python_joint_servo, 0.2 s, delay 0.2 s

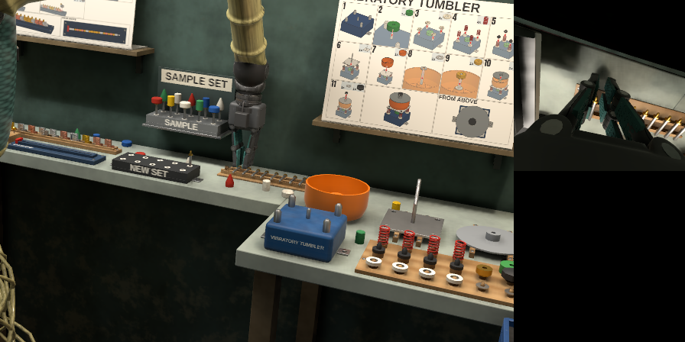R joints 120 -2 24 95 -37 -34 4, 747 10 30, -1 0 -100, 68 -73 -1, 13. Torso joints 714. Camera -31 -1448 520, 47 83 -30, 88 -47 8
arm.servo_j([2.099, -0.032, 0.426, 1.654, -0.653, -0.588, 0.074])
arm.gripper.move(0.013)
torso.move(0.714)

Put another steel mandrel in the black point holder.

arm.servo_j([2.097, -0.034, 0.426, 1.653, -0.653, -0.587, 0.075])
arm.gripper.move(0.000)
